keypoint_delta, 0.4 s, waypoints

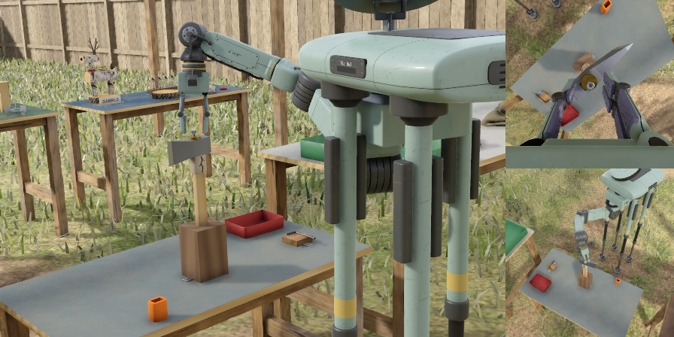R -175 352 1948, -5 99 -12, -100 -5 -3, 46. Base. Camera 784, -1 24 97, 100 4 0

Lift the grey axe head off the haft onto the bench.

R516507513463491434474494518 B500500500
